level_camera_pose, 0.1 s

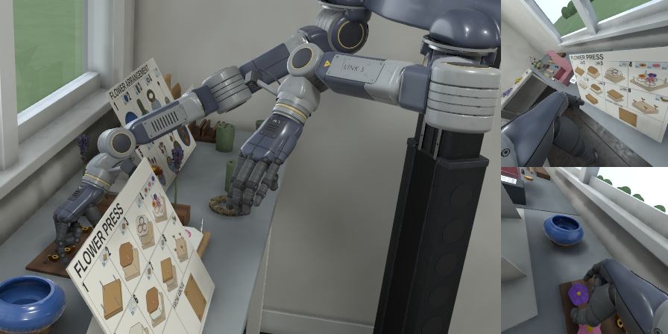R -282 691 1196, 17 96 -22, -79 0 -62, 38, tips 15 10 124, 15 83 125, 6 43 75, -10 40 66, -21 39 60. L 48 464 1049, -1 100 1, 59 0 81, 96, tips 15 12 123, 21 -106 124, 4 -106 125, -13 -107 122, -28 -104 102. Base. Camera 730, 3 37 93, 100 -9 0
R430673549517596478421500438038t500500500i500500500m500500500r500500500l500500500 L512616512499600501559500581096t500500500i500500500m500500500r500500500l500500500 B500500500

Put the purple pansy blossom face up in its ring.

R430675548517596478421500438038
